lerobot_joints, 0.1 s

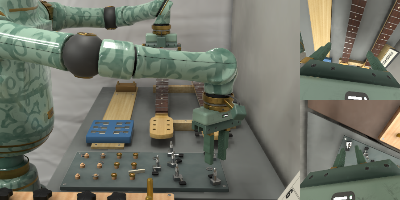R joints 92 31 -94 46 -119 99 -141, 628 -329 74, 0 -1 -100, -81 -59 0, 30. L joints 88 47 -74 98 129 -125 3, 501 252 163, 1 0 -100, 100 0 1, 110. Torso joints 340. Base. Camera 502 -1183 469, -3 96 -29, 100 3 -1
{"right_j1.pos": 91.8, "right_j2.pos": 30.7, "right_j3.pos": -94.2, "right_j4.pos": 46.3, "right_j5.pos": -119.1, "right_j6.pos": 98.6, "right_j7.pos": -140.7, "right_grip.pos": 27, "left_j1.pos": 88.1, "left_j2.pos": 47.0, "left_j3.pos": -73.7, "left_j4.pos": 98.0, "left_j5.pos": 129.1, "left_j6.pos": -124.8, "left_j7.pos": 3.3, "left_grip.pos": 100, "t1.pos": 340.0, "forward.pos": 0.0, "left.pos": 0.0, "turn_left.pos": 0.0}

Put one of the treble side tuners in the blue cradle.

{"right_j1.pos": 91.7, "right_j2.pos": 30.6, "right_j3.pos": -94.2, "right_j4.pos": 46.1, "right_j5.pos": -119.0, "right_j6.pos": 98.5, "right_j7.pos": -140.7, "right_grip.pos": 27, "left_j1.pos": 88.2, "left_j2.pos": 47.0, "left_j3.pos": -73.7, "left_j4.pos": 98.0, "left_j5.pos": 129.3, "left_j6.pos": -124.8, "left_j7.pos": 3.3, "left_grip.pos": 100, "t1.pos": 339.9, "forward.pos": 0.0, "left.pos": 0.0, "turn_left.pos": 0.0}
